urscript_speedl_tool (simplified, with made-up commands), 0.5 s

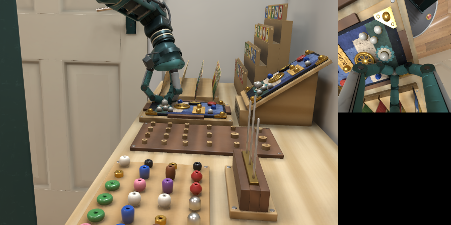R -7 237 937, 0 100 0, -55 0 83, 8, tips 0 -12 136, 10 6 136, -11 6 136. Base. Camera 248, 0 27 96, 100 -2 0

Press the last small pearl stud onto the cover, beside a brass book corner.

speedl(in_tool([0.004, -0.001, 0.024, 0.00, 0.00, 0.00]), a=5)
rq_move(255)
set_thumb([0.000, 0.025, -0.022])
set_index([-0.031, -0.018, -0.034])
set_middle([0.031, -0.018, -0.035])
set_base([0.000, 0.000, 0.000])
